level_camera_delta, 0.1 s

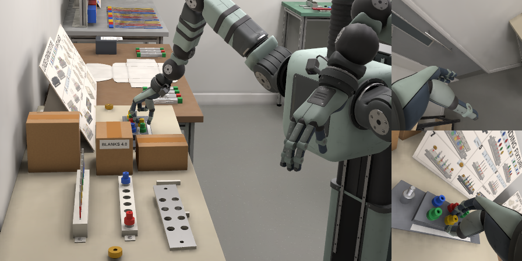R -144 665 1986, 1 100 0, -96 1 30, 25, tips 12 20 105, 19 55 103, 5 60 105, -8 34 55. L 197 388 1008, 0 100 1, 72 0 69, 81, tips 13 10 103, 18 -89 104, 3 -89 105, -11 -90 102. Base. Camera 718, 1 33 94, 100 -4 0

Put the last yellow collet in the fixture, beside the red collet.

R496499501500500500505t500500500i501512502m500500500r500500500 L499500500 B500500500
